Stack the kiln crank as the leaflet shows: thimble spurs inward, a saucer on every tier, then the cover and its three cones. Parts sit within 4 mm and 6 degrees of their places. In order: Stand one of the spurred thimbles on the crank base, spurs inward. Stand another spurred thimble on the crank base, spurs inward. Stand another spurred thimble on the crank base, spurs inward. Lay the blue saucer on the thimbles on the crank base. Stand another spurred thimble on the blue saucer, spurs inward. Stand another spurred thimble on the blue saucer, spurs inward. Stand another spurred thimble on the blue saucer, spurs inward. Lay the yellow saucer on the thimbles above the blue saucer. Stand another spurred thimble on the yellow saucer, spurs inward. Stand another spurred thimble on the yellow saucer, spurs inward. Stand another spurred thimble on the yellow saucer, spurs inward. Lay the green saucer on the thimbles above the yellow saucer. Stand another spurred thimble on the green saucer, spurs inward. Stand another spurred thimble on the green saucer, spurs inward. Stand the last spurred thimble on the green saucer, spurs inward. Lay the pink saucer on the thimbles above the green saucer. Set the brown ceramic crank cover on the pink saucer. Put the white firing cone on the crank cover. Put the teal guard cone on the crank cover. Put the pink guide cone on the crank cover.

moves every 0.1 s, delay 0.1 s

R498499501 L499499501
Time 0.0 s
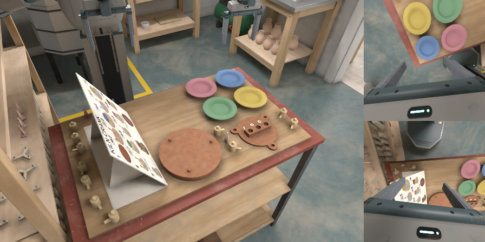C545 R437622467500600500597500526128e355574453 L562649528500600500403500474128e550566611

hold
L502499501500499500500
R499499501 L507500501499497499500e503510500
L514501501498495499500e504516502
L521502501497493499500e506524502
L527504500497492499500e507530503
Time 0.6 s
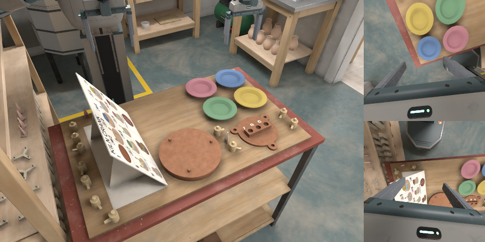C545 R437622467500600500597500526128e355574453 L566649528500600499405500470128e551569612

L532507500497490499500e508535501
L535510499497488499500e508538499
L537512498497487499500e509544494
L536515496498487499500e509547490
L535517494499486500500e509550485
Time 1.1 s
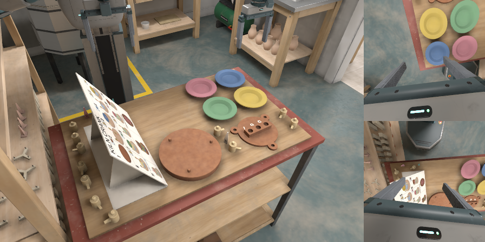C545 R437622468500600500597500526128e355574453 L581653527501600494411498455128e554583612

L532519492500486500500e508549479
L529520489500487500500e508548474
L525520486501488500500e506545470
L521518484501489501500e505540466
L517516481502489501500e503535463
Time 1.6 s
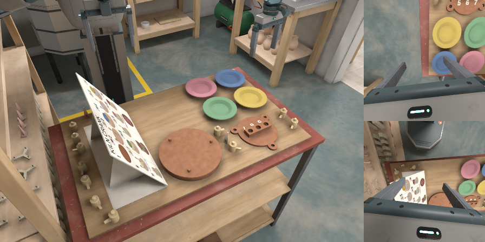C545 R437622467500600500597500526128e355574453 L593662522500600495420497440128e556600603

L513513480503491500500e502530461
L509510479503492500500e501523462
L506506481503493500500
L504504483502494500500
L503502487502496499500
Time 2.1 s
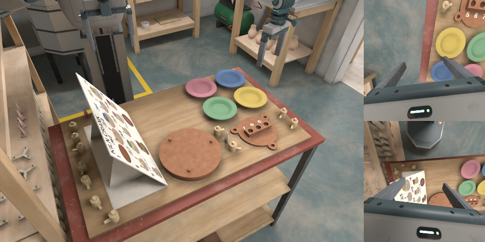C545 R437622467500600500597500526128e355574453 L597666514499600499427498431128e557609590

L502501490
L500499494501498499500
hold
hold
L498499500500500500500
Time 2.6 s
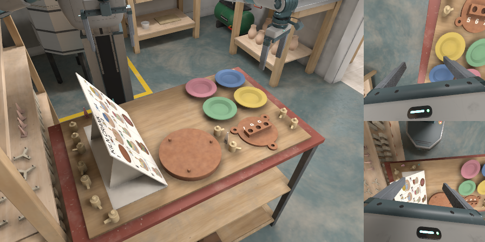C545 R437622468500600500597500526128e355574453 L598667511500600500429500429128e557611585

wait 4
L498498502
L498497502
L498497502
hold
hold
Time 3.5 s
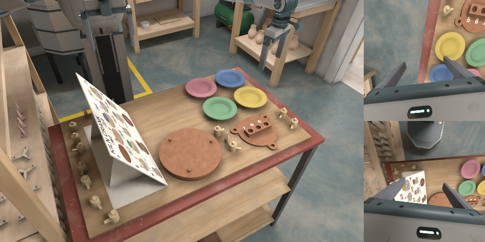C545 R437622468500600500597500526128e355574453 L598666511500600500429500429128e557611585

L498498501
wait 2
B501502503
B504506512
B508513525
B511520538
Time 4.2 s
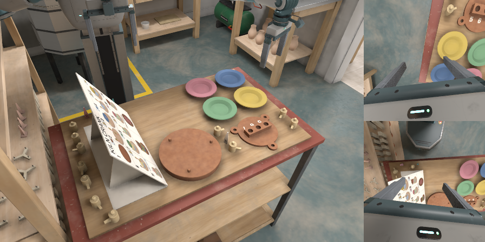C545 R443622468500600500596500529128e364574451 L602665518500600500432500427128e560611591

B515526549
B518531558
B519536566
B520539572
B521540575
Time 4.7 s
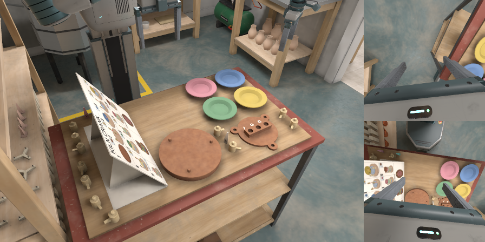C545 R489622480500600500587500550128e414574446 L633666564500600500450500413128e574611626

B522540576
B521540574
B520537570
B518533563
B515528554
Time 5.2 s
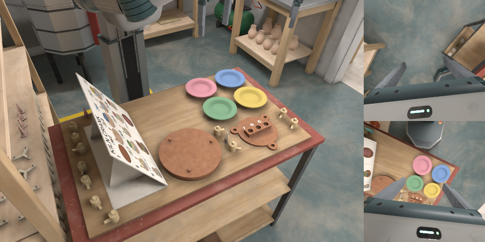C545 R538622508499600500570501571128e474574454 L654667627499600500475500403128e580611670

B512523543
B509517532
B506509519
hold
hold
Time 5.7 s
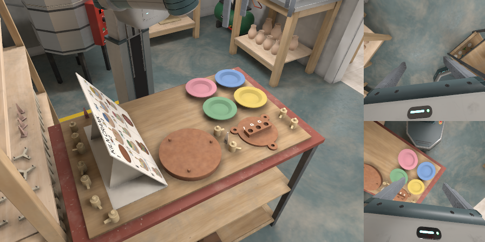C545 R553622521499600499563501578128e495574461 L657667652500600500485499401128e580611687

hold
hold
hold
hold
hold
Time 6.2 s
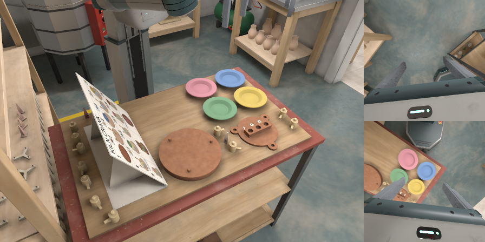C545 R553622521500600500563500578128e496574461 L657667651500600500485500401128e580611687

hold
hold
hold
hold
R489499486500506500496e487490490
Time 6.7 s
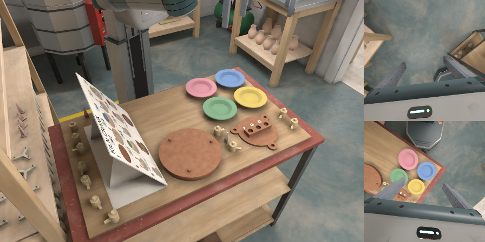C545 R553622521500600500563500578128e495574461 L657666651500600500485500401128e580611687

R479499470501513501489e472486477
R467497451502521501500e457490463
R458497439503527501493e447497456
R454497432503530502500e440502454
R452498430503531502493e435504456
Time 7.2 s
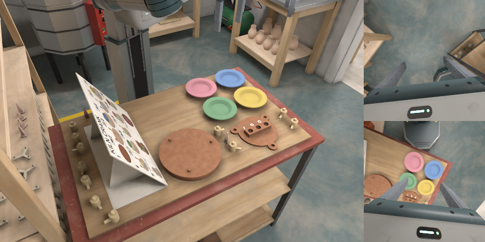C545 R541621503499600502582500558110e478571447 L656666651500600500485500401128e580611687

R453498430502531502500
R452498430502532502494
R452498429503532502500
R452498429503532501493
R452499428503531501500e430509478
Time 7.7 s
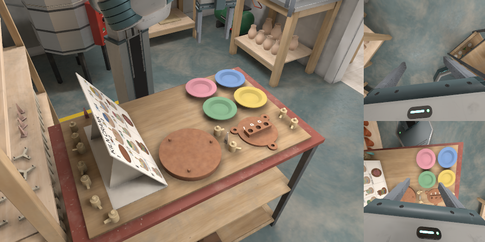C545 R523621474499600507598500517090e450574432 L657666651500600500485500401128e580611687

R452499429503531501493e431507483
R453500429503532500500
R453500429502532500493
R453500429502532500500
R453500428502531500493
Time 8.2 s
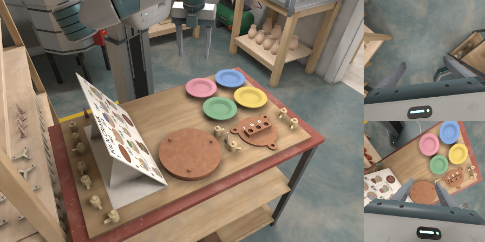C545 R505621446503599511596500473076e422578426 L656666651500600500485500401128e580611687

R453500428502531499500
R453500428502532499494e451508502
R453500428502532498500e454505504
R454499428502532498493
R454500427501532498500
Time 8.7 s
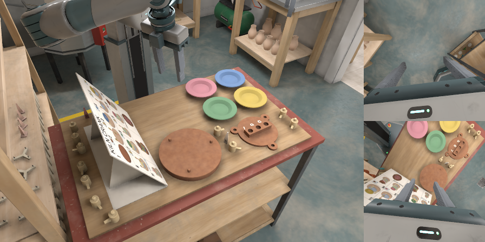C545 R487621416510599512576500435056e402582427 L656666651500600500485500401128e580611686

R454500427501532498493
R454501427501532498500
R454502427501532498495
R454505427500531498500
R454508427500531498500
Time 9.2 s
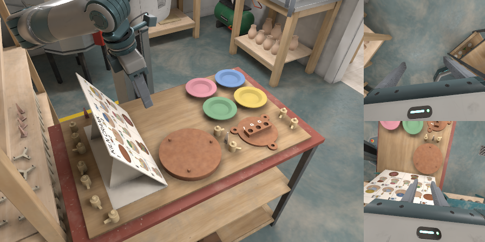C545 R470622387518598509540501409044e392584428 L656666651500600500485500401128e580611686

R454511428499532498500
R455512427499532497500e503499499
R455513427499532497500
R455513428498531497500
R458515433498529498500
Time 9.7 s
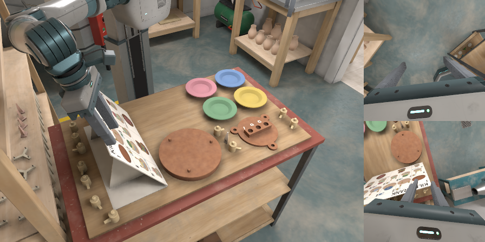C545 R452627358524597501498502400044e394585428 L656666651500600500485500401128e580611686

R462519440498526499500
R473530456498520499500
R484543473498512500500
R493554488
R497560496
